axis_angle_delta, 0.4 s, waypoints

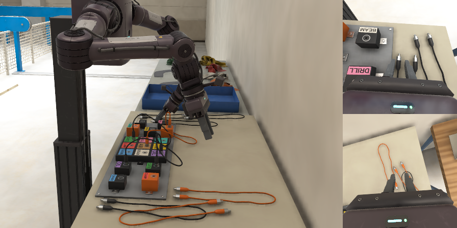R 441 -416 252, 37 -6 -93, -17 -99 0, 25. L 217 406 22, -64 4 -77, 5 100 0, 26. Base. Camera 385 -1541 670, -5 95 -31, 100 6 2

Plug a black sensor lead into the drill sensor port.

right position: 0.1 -0.1 0.0
left position: -0.1 -0.1 -1.2; rotation: -0.35 0.88 -0.33 0.4
base: 0.0 0.0 0.0
